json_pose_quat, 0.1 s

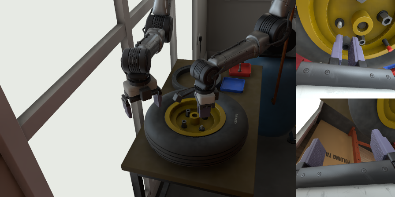R 523 -220 265, 0 0 -100, -70 71 0, 94. L 372 -48 154, 0 0 -100, -91 -42 0, 16. Camera 1198 94 837, -74 -32 -59, -33 94 -10
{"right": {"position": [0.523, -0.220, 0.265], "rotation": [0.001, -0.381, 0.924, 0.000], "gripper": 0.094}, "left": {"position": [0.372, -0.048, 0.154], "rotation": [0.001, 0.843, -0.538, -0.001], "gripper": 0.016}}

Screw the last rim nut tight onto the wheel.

{"right": {"position": [0.522, -0.220, 0.265], "rotation": [-0.001, -0.382, 0.924, 0.000]}, "left": {"position": [0.389, -0.050, 0.147], "rotation": [-0.001, 0.882, -0.471, -0.002], "gripper": 0.000}}
